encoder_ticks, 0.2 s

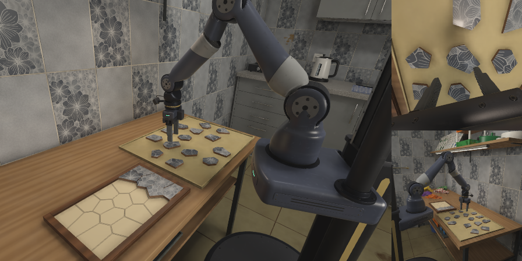R joints 19 53 85 -1 46 -15, 497 -156 71, -6 1 -100, -5 -100 0, 66. Torso joints 525. Base. Camera 277 659 479, 14 -90 -41, -98 -19 8
2267,2651,3011,2034,2569,1872,66,525,0,0,2048

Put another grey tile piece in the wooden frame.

2335,2653,3005,2030,2567,1802,66,525,0,0,2048
